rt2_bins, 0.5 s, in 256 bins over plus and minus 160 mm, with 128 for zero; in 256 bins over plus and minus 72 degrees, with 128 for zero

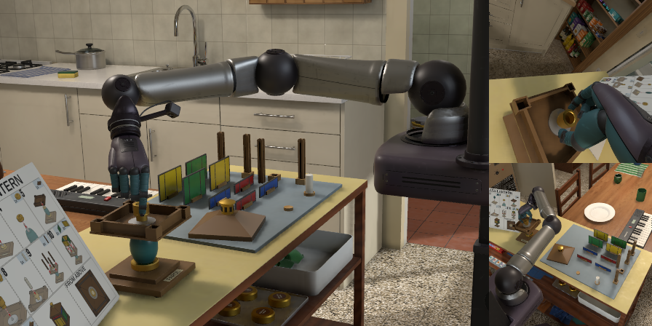R 543 378 1015, -2 1 -100, -65 76 2, 22, tips 15 21 124, 15 72 125, 6 44 74, -10 40 66, -22 39 60. Base. Camera -281 1506 1460, 45 -86 -26, -89 -46 -3

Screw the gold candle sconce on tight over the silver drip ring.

0 128 128 128 127 127 77 222 128 133 128 128 125 128 128 128 128 128 128 128 128 128 128 128 128 128
